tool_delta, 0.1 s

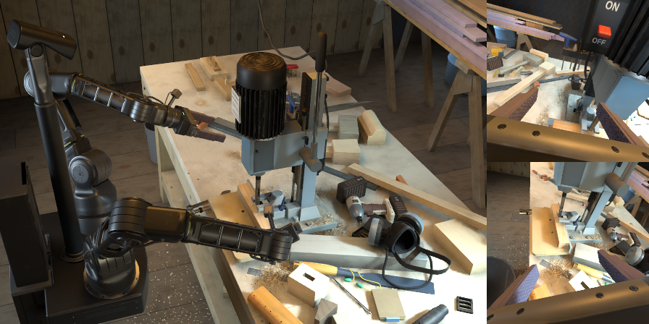R 107 1085 1209, 7 61 79, 88 -41 24, 110. L -78 998 1641, 85 43 30, 33 0 -95, 110. Camera 1357, 1 57 82, 100 -1 0

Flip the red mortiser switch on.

R500500500500500500500 L549480500500518500500
